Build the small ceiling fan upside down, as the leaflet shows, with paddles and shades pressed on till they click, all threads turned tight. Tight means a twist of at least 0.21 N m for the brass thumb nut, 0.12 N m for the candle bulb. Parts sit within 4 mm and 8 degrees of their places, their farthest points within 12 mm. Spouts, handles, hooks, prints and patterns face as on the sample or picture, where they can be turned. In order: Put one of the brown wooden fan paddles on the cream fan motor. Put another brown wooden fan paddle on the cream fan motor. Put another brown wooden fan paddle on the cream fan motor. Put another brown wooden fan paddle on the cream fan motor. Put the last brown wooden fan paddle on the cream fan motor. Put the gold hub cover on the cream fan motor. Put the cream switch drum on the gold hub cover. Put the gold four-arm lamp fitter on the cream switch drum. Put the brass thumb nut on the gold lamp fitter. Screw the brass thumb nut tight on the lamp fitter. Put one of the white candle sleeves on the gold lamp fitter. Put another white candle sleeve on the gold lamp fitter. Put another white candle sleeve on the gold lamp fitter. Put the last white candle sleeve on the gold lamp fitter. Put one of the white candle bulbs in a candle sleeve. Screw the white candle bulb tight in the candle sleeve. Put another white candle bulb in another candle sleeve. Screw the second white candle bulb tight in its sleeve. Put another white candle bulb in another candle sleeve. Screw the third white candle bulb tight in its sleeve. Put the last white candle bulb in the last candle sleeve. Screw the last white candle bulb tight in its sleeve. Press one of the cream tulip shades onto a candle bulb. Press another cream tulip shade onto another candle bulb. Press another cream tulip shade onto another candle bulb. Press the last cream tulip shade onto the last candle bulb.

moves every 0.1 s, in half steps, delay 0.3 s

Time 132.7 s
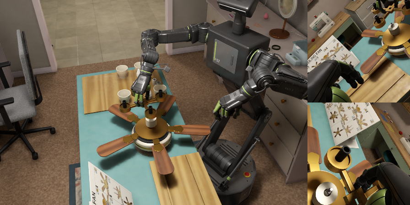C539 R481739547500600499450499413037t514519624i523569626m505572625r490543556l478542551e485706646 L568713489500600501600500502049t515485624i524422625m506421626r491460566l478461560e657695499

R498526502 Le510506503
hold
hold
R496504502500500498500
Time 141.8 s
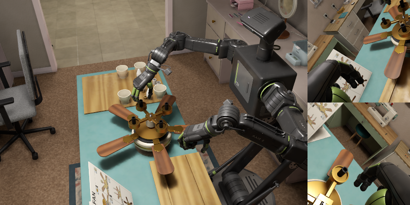C539 R480733553499600499412499453034t516525624i523574625m506575624r490540565l479539559e525703637 L530713447500600501592500461049t515485624i524422625m506421626r491460566l478461560e616695419

R496528604502526498500
R498528604502526498500
R498526604500526500500
R496526604500526500500e565496568
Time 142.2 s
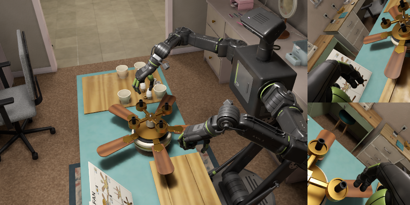C539 R480737573499600499405499469043t515518624i524576625m507577625r490540566l479539560e531705649 L530713447500600501592500461049t515485624i524422625m506421626r491460566l478461560e616695419

R496528604500524500500
R497528602500524498500
R499528602500526498500
R496526604502526500500
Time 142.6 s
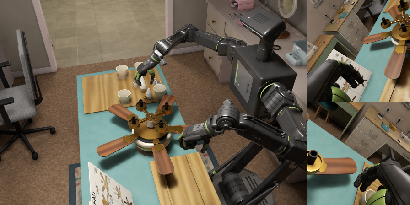C539 R481743598499600499400499491044t515517624i524576625m506577625r490540566l479539560e546707666 L530713447500600501592500461049t515485624i524422625m506421626r491460566l478461560e616695419

R498528604502526500500
R498526604500526500500
R496526604500526500500
R496526604500526500500
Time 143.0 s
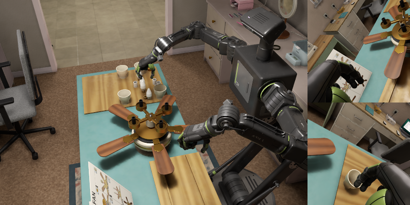C539 R481748621499600500401499510044t515517624i524576625m506577625r490540566l479539560e558708674 L530713447500600501592500461049t515485624i524422625m506421626r491460566l478461560e616695419

R499528602500526500500
R499528602500526500500
R497528602502526500500
R497528602502526498500
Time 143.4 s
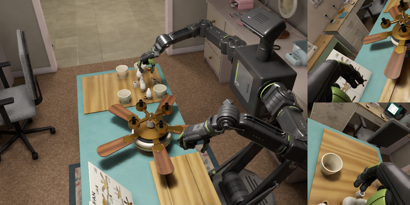C539 R481753641499600499404499527044t515517624i524576625m506577625r490540566l479539560e565708678 L530713447500600501592500461049t515485624i524422625m506421626r491460566l478461560e616695419

R499528602500526500500
R498530604500526500500
R499530602500526500500
R497534600502526500500
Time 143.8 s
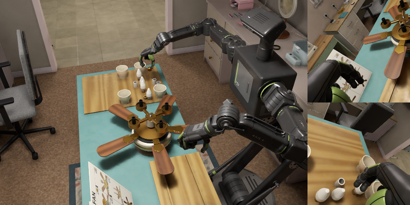C539 R481758664499600500411499546044t515517624i524576625m506577625r490540566l479539560e572707680 L530713447500600501592500461049t515485624i524422625m506421626r491460566l478461560e616695419

R497536600502524500500
R497540598500524500500
R499544597500524500500
R498550592502524500500
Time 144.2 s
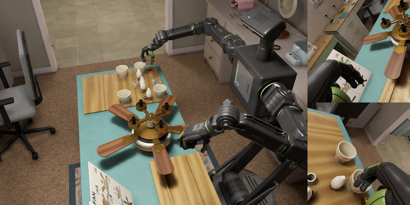C539 R481765686499600499422500562044t515517624i524576625m506577625r490540566l479539560e574707681 L530713447500600501592500461049t515485624i524422625m506421626r491460566l478461560e616695419

R497562578502520500500
R497570562502516500500e481508494
R498560536
R497544512
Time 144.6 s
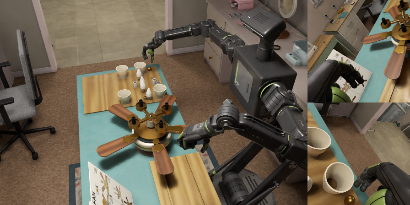C539 R481776710499600499436500577044t515517624i524576625m506577625r490540566l479539560e568711679 L530713447500600501592500461049t515485624i524422625m506421626r491460566l478461560e616695419

R498526500 L498504496
R496508498500502500500
hold
hold
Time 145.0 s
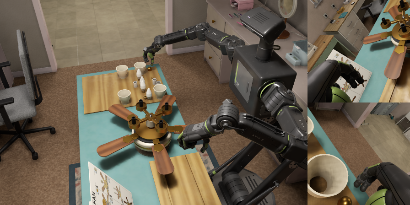C539 R482787716499600499440500580044t515517624i524576625m506577625r490540566l479539560e563713676 L530713447500600501592500461049t515485624i524422625m506421626r491460566l478461560e616695419

hold
R496502500
R494502499
hold
hold
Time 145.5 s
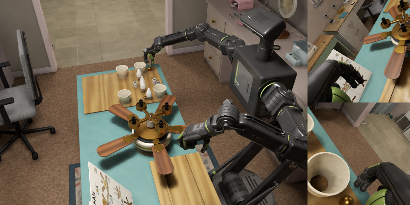C539 R482787716499600499440500580044t515517624i524576625m506577625r490540566l479539560e563713676 L530713447500600501592500461049t515485624i524422625m506421626r491460566l478461560e616695419

hold
R498516502
R499534506502500500500
R499542506
R498542504
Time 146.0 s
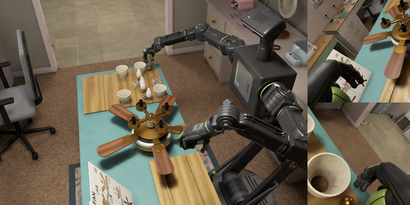C539 R481787716499600499440500580044t515517624i524576625m506577625r490540566l479539560e563713676 L530713447500600501592500461049t515485624i524422625m506421626r491460566l478461560e616695419

R498536502
R498526500
R496514500
hold
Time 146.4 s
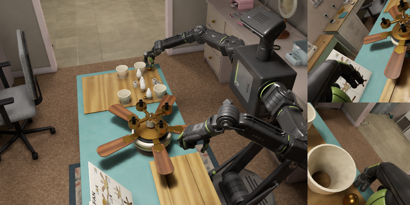C539 R481795717499600500440499580044t515517624i524576625m506577625r490540566l479539560e560717674 L530713447500600501592500461049t515485624i524422625m506421626r491460566l478461560e616695419

hold
hold
Rt500506500i500495500m500495500
hold
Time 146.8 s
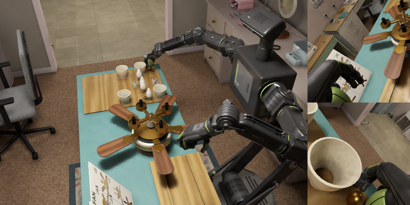C539 R481798717499600500440499580044t515517624i524576625m506577625r490540566l479539560e559718674 L530713447500600501592500461049t515485624i524422625m506421626r491460566l478461560e616695419

Ri500496500m500495500
Rt500504500i500496500m500495500
Rt500503500i500496500m500495500
Rt500503500i500496500m500495500
Rt500504500i500496500m500495500
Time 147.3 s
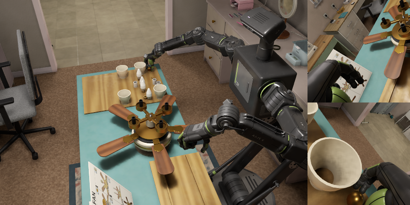C539 R481798717499600500440499580033t515523624i524571625m506571625r490540566l479539560e559718674 L530713447500600501592500461049t515485624i524422625m506421626r491460566l478461560e616695419

Ri500496500m500495500
Rt499499500i500496500m501500500
Rt499501500i499500500m500499499
Rt501515496i499495498m500493497r500500499l500500498
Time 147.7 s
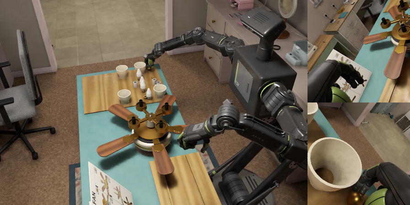C539 R481798717499600500440499580025t516526625i524566625m506566626r490540566l479539560e559718674 L530713447500600501592500461049t515485624i524422625m506421626r491460566l478461560e616695419

Rt503528491i499490497m499487495r500500497l501500497
Ri499489496
Rt502524492i498489497m499487495r500500497l501501497
R498488500m500487495r500500497
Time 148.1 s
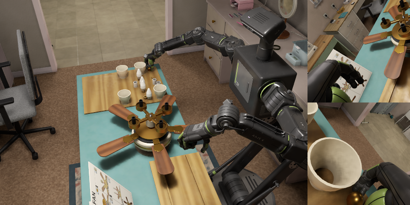C539 R481798717499600500440499580023t515527624i523565625m506565625r490540565l478539559e559718674 L530713447500600501592500461049t515485624i524422625m506421626r491460566l478461560e616695419

R498462500l500500498
R496434496500496500500i499488496r500500497l500500498
R496412483500490500500t502525491m500486494l500500498
R498410464500480500500t503529489i498486495m499485493r500500497l500501498
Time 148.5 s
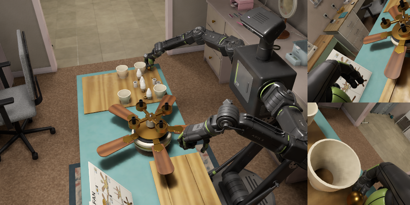C539 R482796717499600500440499580021t516528624i523565625m506564625r490540561l479540555e560717674 L530713447500600501592500461049t515485624i524422625m506421626r491460566l478461560e616695419

R500428444500470500500t503532487i497485495m499483493l500501498
R499448434500462500500t503533486i497484494m499482492r499501498
R498462431500460498500l500501499
R498470429498460498500l500501499
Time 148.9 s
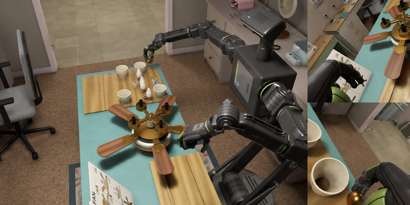C539 R482778711498600500432499573021t516528624i524564625m506564625r491540558l479540553e567711679 L530713447500600501592500461049t515485624i524422625m506421626r491460566l478461560e616695419

R500474430498462500500r500501499
R500476430498462500500
R500480430500462500500
R500482430500460500500r500502499
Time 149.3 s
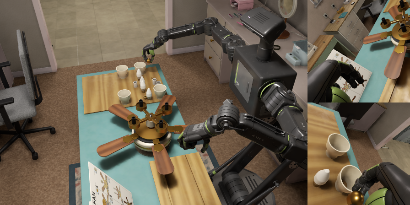C539 R482769695499600500412499547021t516529624i523564625m506564625r490541557l478541551e576706682 L530713447500600501592500461049t515485624i524422625m506421626r491460566l478461560e616695419

R500484430498460500500
R498484429498462500500
R500486432500462500500
R500486432500462498500
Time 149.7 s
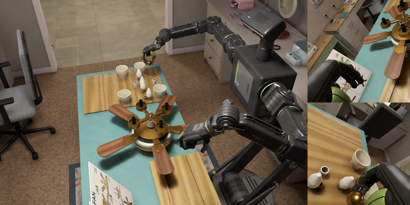C539 R483765681499600500403499523021t516529624i523564625m506564625r490543556l478542551e579705682 L530713447500600501592500461049t515485624i524422625m506421626r491460566l478461560e616695419

R500484432500462500500
R500484430498460500500
R500484430498460500500
R498484429500462500500
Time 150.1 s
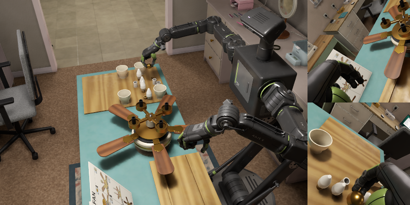C539 R483760664499600500400499490021t516529624i523564625m506564625r490543556l478542551e578705682 L530713447500600501592500461049t515485624i524422625m506421626r491460566l478461560e616695419

R500486430500462500500
R500484430500462500500
R500484432500462498500
R498486431500462498500
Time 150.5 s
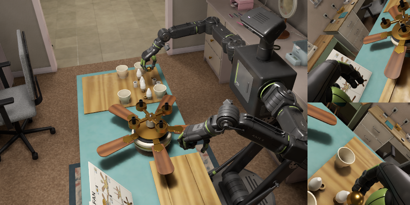C539 R484757649498600500408498461021t516529624i523564625m506564625r490543556l478542551e575706681 L530713447500600501592500461049t515485624i524422625m506421626r491460566l478461560e616695419

R498486429498460500500
R500484430498460500500
R500484432500462500500e479494494
R500484432500462500500e475492491
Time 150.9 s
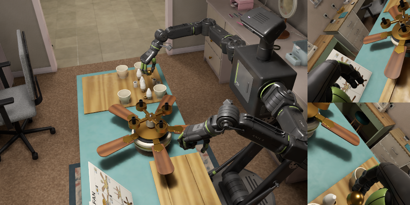C539 R484753636499600500420499439021t516529624i523564625m506564625r490543556l478542551e570707680 L530713447500600501592500461049t515485624i524422625m506421626r491460566l478461560e616695419

R500484430500462500500e475494489
R500486432500462498500
R498486431500462498500
R498486431498462500500
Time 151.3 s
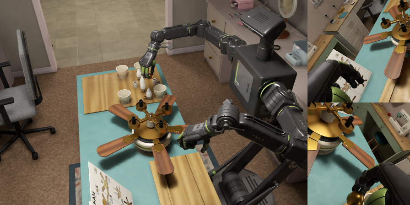C539 R485749619499600500445499417021t516529624i523564625m506564625r490543556l478542551e559708675 L530714447500600501592500461049t515485624i524422625m506421626r491460566l478461560e616695419

R500486432498462500500
R500484432500462500500
R498484429500460500500
R498484429500460500500e462490465
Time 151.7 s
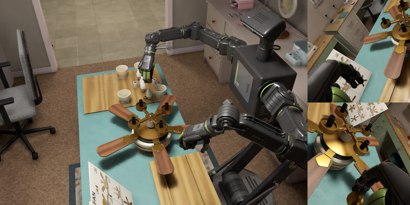C539 R486746606499600499467499405021t516529624i523564625m506564625r490543556l478542551e551708670 L530713447500600501592500461049t515485624i524422625m506421626r491460566l478461560e616695419

R498484431500462500500
R499486434500462500500
R500486432500462500500
R498486431500462500500
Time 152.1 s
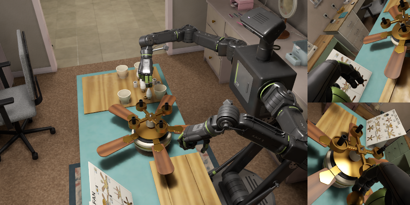C539 R486742591499600499497499400021t516529624i523564625m506564625r490543556l478542551e540708660 L530714447500600501592500461049t515485624i524422625m506421626r491460566l478461560e616695419

R498486429500462500500
R498486431500462500500
R498488431500462500500e469484438
R498492431500462500500e473482433 Le520500498
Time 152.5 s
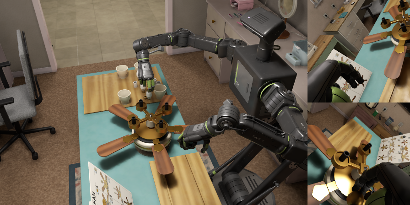C539 R487738576499600499526500403021t516529624i523564625m506564625r490543556l478542551e530707647 L530713447500600501592500461049t515485624i524422625m506421626r491460566l478461560e616695419

R498494431500462500500
R498498447500470500500
R497500475500486500500t501526491i498487496m500486494
R494502497t500523492i499489496m500488495
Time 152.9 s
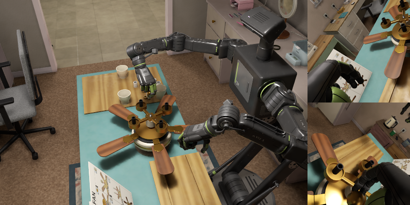C539 R487735560499600499553500415021t516529624i523564625m506564625r490543556l478542551e522705630 L530713447500600501592500461049t515485624i524422625m506421626r491460566l478461560e616694419

hold
Rt501527490i498487496m499486494
R494504483500492500500t503532487i497485495m499483493
R495506455500476500500t503533486i497484495m500482492
